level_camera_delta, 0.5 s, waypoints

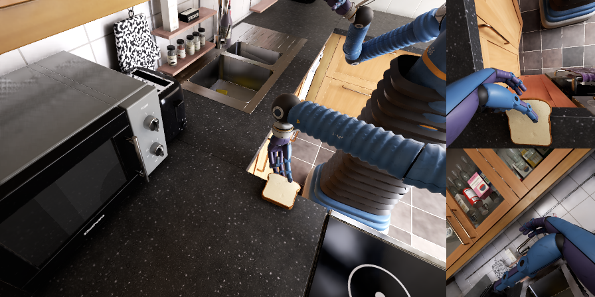R 434 281 1138, -82 -14 -56, -49 -33 81, 116, tips 15 -27 139, 23 111 142, 6 111 142, -11 111 137. L 244 638 477, 16 67 -73, 13 -75 -65, 55, tips 15 -6 144, 24 -77 142, 6 -76 142, -9 -31 70. Camera 645, 4 73 68, 100 -6 0

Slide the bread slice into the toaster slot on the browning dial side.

R500500500500500500500 L496503477500496501501t500501500i500500500m500500500r500500500
